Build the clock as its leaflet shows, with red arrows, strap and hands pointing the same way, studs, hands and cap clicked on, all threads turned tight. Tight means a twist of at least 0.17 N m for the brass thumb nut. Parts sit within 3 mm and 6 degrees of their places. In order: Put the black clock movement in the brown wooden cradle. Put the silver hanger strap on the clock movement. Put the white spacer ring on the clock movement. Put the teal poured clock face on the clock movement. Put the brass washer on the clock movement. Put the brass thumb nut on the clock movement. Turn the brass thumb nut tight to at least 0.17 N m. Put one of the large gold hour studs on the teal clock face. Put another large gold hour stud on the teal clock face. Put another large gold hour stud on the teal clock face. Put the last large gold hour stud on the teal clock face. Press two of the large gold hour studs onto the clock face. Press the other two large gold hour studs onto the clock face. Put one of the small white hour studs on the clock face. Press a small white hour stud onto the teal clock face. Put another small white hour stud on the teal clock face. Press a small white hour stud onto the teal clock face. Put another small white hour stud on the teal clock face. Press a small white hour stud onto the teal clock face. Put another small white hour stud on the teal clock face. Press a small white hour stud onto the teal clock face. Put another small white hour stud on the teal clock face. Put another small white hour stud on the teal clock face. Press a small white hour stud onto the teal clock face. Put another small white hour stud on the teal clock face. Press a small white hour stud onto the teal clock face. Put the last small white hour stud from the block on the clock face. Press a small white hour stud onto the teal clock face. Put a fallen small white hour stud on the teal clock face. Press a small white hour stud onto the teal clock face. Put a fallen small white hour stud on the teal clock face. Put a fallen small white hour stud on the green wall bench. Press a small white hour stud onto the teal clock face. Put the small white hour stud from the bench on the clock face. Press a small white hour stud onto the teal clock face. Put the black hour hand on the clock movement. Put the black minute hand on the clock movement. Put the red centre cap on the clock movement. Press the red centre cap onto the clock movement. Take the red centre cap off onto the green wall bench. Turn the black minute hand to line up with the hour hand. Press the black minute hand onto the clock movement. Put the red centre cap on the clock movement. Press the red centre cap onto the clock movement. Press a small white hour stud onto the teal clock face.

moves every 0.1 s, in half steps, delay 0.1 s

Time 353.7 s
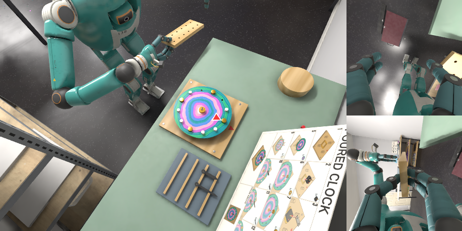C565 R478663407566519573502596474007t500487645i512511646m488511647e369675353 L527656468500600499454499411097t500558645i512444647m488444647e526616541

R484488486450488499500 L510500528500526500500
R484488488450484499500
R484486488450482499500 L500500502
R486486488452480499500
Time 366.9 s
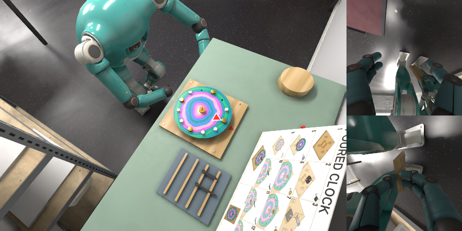C565 R432836452449575542556566450000t500480647i512495638m488496640e414749388 L502824458456588519461500408097t500558645i512444647m488444647e516737512

R532492478488522516500t500527482
R522492484480532520500t500489508i500513510m500513510
R514494490476538522500t500491508i500511509m500512509
R506496494476540524500t500493505i500511507m500512507
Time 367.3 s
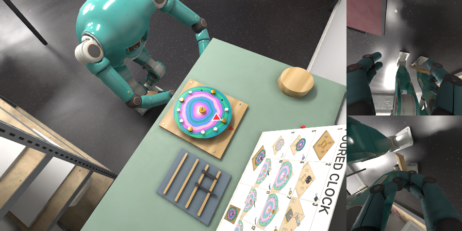C565 R442834444449575542541564435000t500501640i512495639m488493639e419747388 L502824458456588519461500408097t500558645i512444647m488444647e516737512

R502498498480532520500t500508496i500499501m500498500
R502500500490516510500t500500501i500503503m500504502
Rt500502499i500502502m500503502
R500498500t500500499i500504503m500505503
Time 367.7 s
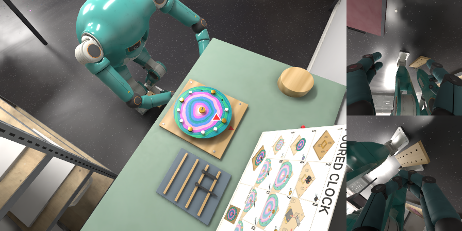C565 R443834443449574543517558420000t500501642i512496642m488495642e420746388 L502824458456588519461500408097t500558645i512444647m488444647e516737512

Rt500496501i500507504m500508504
Rt500494502i500509504m500510504
Rt500494502 L500500500
hold
Rt500495501
hold
R500500496498502500500t500494502i500510505m500510505
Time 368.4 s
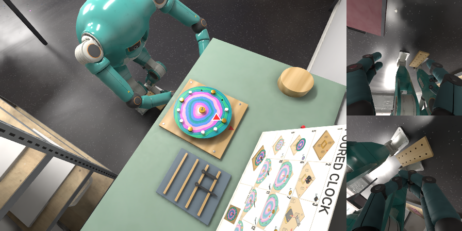C565 R443834443449574543517558420000t500500642i512496641m488495641e420746388 L502824458456588519461500408097t500558645i512444647m488444647e516737512

R498496480494510502500t500488503i500516506m500516506
R495494460488520504500t500477503i500526506m500526506
R491490434478534508500t500471503i500529506m500532506
R489488416472546510500t500470504i500531507m500534507 L496502500
